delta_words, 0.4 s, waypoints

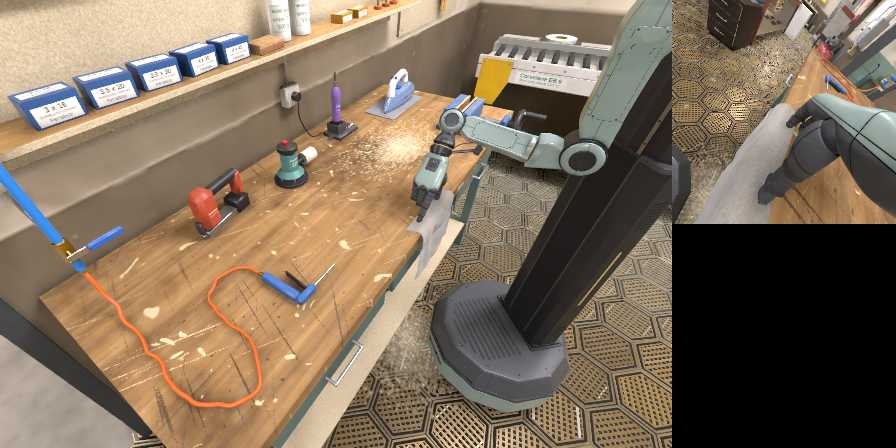R 275 676 818, 0 100 0, -58 0 -81, 79, tips 20 -12 148, 20 121 150, 8 52 90, -13 48 80. Camera 1593, -2 67 74, 100 3 0

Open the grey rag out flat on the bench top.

R left 13 down 4 away 10 tipaway 0 close 18t500504501i500494501m500500500r500500499
